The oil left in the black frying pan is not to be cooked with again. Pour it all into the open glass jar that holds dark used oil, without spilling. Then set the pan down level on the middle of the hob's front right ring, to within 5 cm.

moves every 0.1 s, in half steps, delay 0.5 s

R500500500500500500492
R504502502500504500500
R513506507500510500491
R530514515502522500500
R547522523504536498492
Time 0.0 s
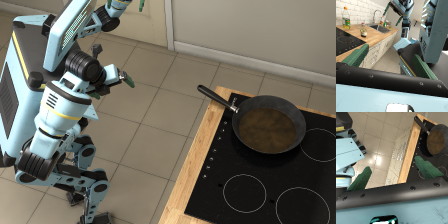C551 R441764484524590535595470510110e389767423 L440766592493507400401488506110e407830655

R559530528504548498500e500478516
R568534531504556498492e524478516
R576538534506560495500e542480516
R576540534506560495495e551478521
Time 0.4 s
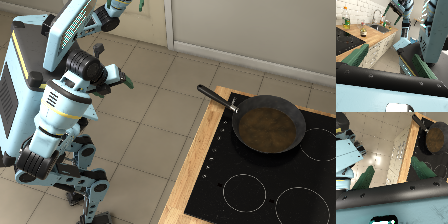C551 R444765486527590533595470502093e389766424 L440766592493507400401488506110e407830655

R574540534506560497500e555472528
R574540534506562497500e560468538
R568538533506558495500e561470542
R562536530504550496500e559476542
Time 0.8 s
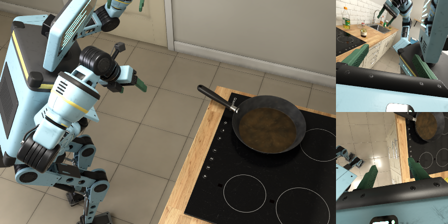C551 R459773492541589522588469463077e393761428 L440766592493507400401488506110e407830655

R547528521504538498500e546484533
R528518513504524498500e531490523
R513508507502512498500e515496510
hold
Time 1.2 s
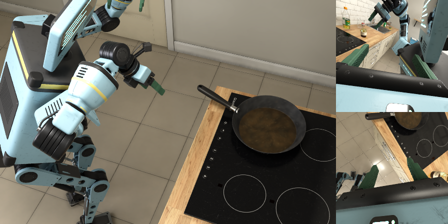C551 R474782499548587504562469428072e405754436 L440766592493507400401488506110e407830655

R502502500500502500500
R500500500
hold
R504502502500502500500
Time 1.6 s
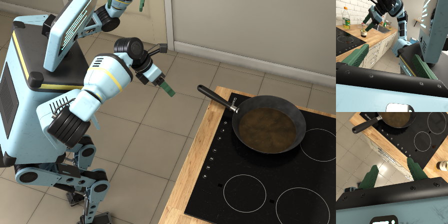C551 R481786503550587495545469416072e413751441 L440766592493507400401488506110e407830655

R511506507502506500500e517502504
R524516516506514499500e535504510
R539526522508522499500e552506518
R552536531510530499500e567508529
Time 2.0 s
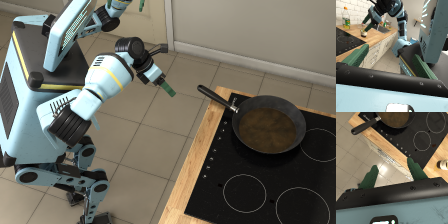C551 R482786503550587494544469416072e413751442 L440766592493507400401488506110e407830655

R558544536512534499500e579514538
R563548540512538499500e575514544
R565550539512538497500e574520548
R565552539514538497500e574526548
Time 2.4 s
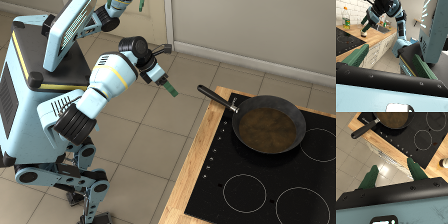C551 R487789506550587492535472411072e420752444 L440766592493507400401488506110e407830655

R565556539514538497500e572532549
R563558540512538497500e572540551
R563560540512538499500e568544553
R563560540514538498500e564550553
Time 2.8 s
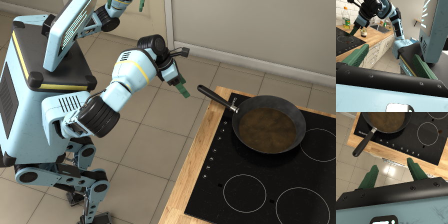C551 R500800514548587486508479403072e436755454 L440766592493507400401488506110e407830655

R563562540514538497500e562558554
R558562538512536497500e554558553
R552556533510532497500e544550552
R539542526508524497500e528538539
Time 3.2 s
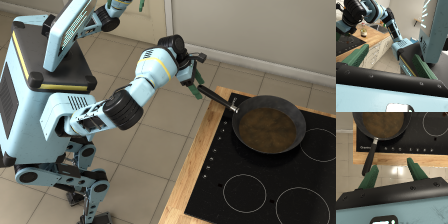C551 R514812522544588480479488403072e452763466 L440766592493507400401488506110e407830655

R526528517506514499500
R513514509504506500500
R504504502
hold
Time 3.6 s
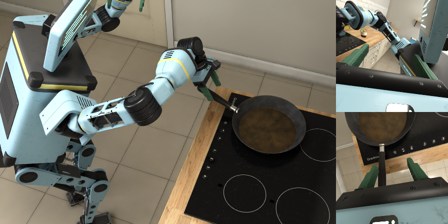C551 R526826530540589476453497412072e464775478 L440766592493507400401488506110e407830655

hold
R500502500500500500497
R504510500
R510520499500500500491
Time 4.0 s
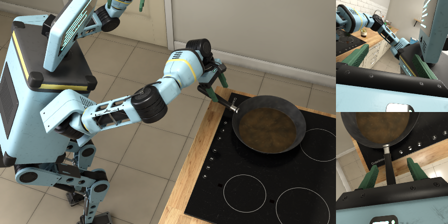C551 R530830533538589476447500415072e466778481 L440766592493507400401488506110e407830655

R520536500500502500500e513528505
R528550501500502500489e521546508
R532564503500502500500e523558510
R534568502500502498484e523566512
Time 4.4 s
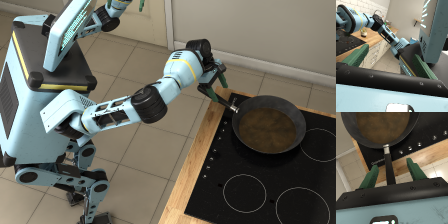C551 R530830533538589476447500415069e466779481 L440766592493507400401488506110e407830655

R530560495500502498500e517554506
R523548489500500500491
R517536490
R515528492500500498500
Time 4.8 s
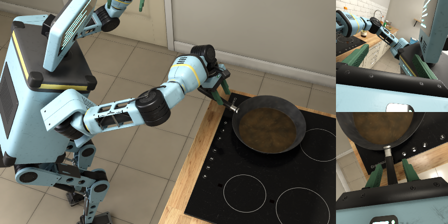C551 R536841533538589476446500416050e470787483 L440766592493507400401488506110e407830655

R515516492497500494500
R515508490495500490500
R513504491493500489500
R511502493493500491500
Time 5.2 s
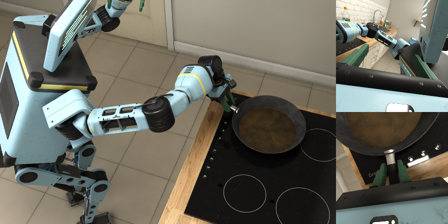C551 R541852531538589475446500416027e473796484 L440766592493507400401488506110e407830655

R508500495495500494500
R506500497500500496500
R502500500500500498500
hold
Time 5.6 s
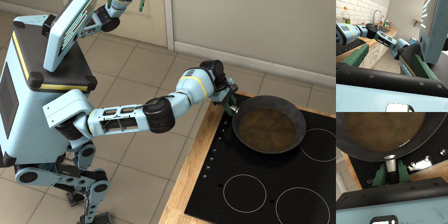C551 R544854529543586472445500416027e473797485 L440766592493507400401488506110e407830655

hold
R500500500500500500473
hold
hold
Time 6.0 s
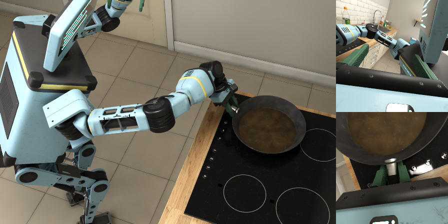C551 R545854529546584470445500416027e473797485 L440766592493507400401488506110e407830655

hold
hold
R500496500
R500490500e499504494
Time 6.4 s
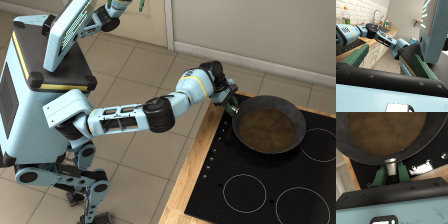C551 R545854529545584470445500416025e473797485 L440766592493507400401488506110e407830655

R500478500
R500466500
R500456500
R502448500e496486498
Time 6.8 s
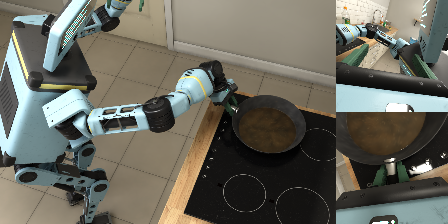C551 R545854529545584470445500416025e473797485 L440766592493507400401488506110e407830655

R500444500493500489500e498486502
R500450500e498490500
R500462502e498494500
R500476500e498494500
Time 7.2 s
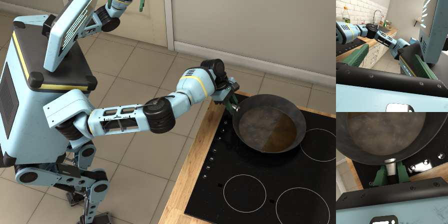C551 R545850529542586472445500416025e473795484 L440766592493507400401488506110e407830655

Re498492500
R502490500495500490500
hold
R500494500495500490500
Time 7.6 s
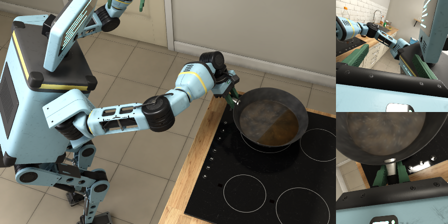C551 R545841529544585471445500416025e472794484 L440766592493507400401488506110e407831655

hold
hold
R500492500495500492500
hold
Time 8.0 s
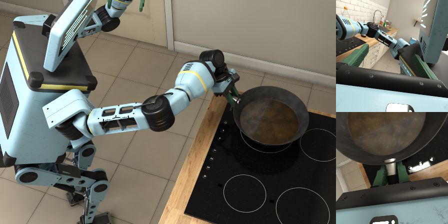C551 R545840529545585471445500416025e472794484 L440766592493507400401488506110e407830655

R498488500495500492500
R495480494
R493468487
R490456479495502492500
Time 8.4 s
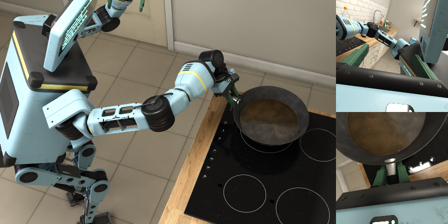C551 R545840529545584471445500416025e472794484 L440766592493507400401488506110e407830655

R484444467495502490500
R477436454
R467432439495502492500
R462436428e476484430
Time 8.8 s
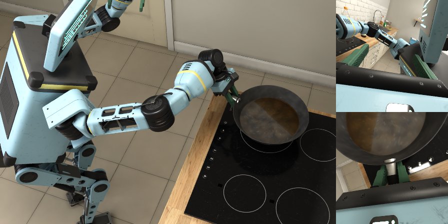C551 R545837527545584471445500416025e472792483 L440766592493507400401488506110e407830655

R457442420495502492500
R455450414
R454456410497502494500
R452462411
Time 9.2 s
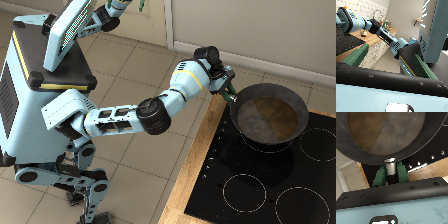C551 R540825518546583470445500417025e468786473 L440766592493507400401488506110e407830655

R452466411499502494500e457518422
R452470411503502492500
R454472410511502489500
R454472412517502486500
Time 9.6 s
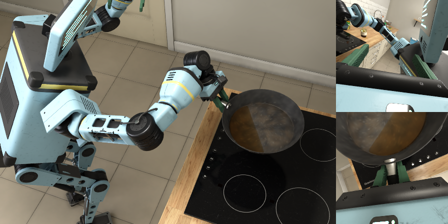C551 R530815500547583469444501417025e460785455 L440766592493507400401488506110e407830655

R454474410520502484500
R454476410522502484500
R454480412522500484500
R454482412520500484500
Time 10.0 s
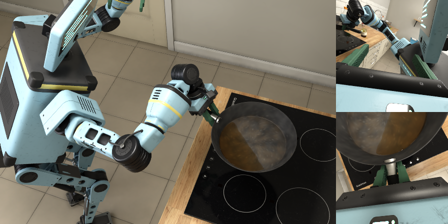C551 R520809480548584475443508418025e450791437 L440766592493507400401488506110e407830655

R455486414519502486500
R457490418515502486500
R464492429509502489500
R470494443503502492500e471530489
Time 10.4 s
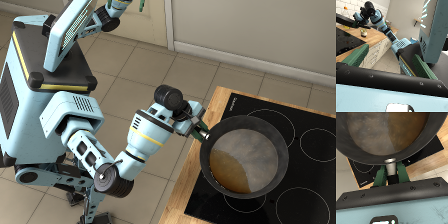C551 R510806461554584491444528422025e435804421 L440766592493507400401488506110e407830655

R477494458499500492500
R485496471
R490494485497500492500
R495494494
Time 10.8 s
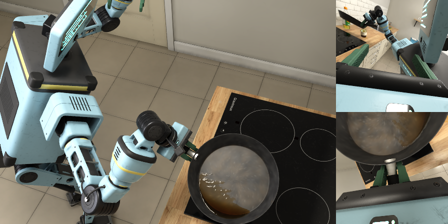C551 R501805443559581503445542428025e425818416 L440766592493507400401488506110e407831655

hold
hold
hold
R500492500
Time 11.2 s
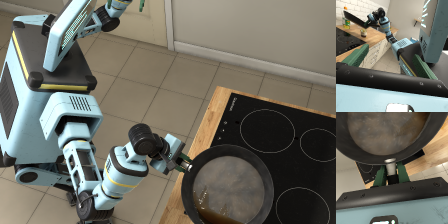C551 R497805436559581504445544429025e421821414 L440766592493507400401488506110e407830655

R500490500
hold
hold
R500492500
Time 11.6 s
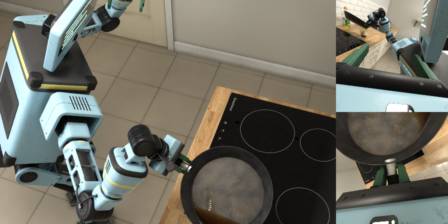C551 R497805436559581504445544429025e421822414 L440766592493507400401488506110e407830655

hold
hold
hold
hold
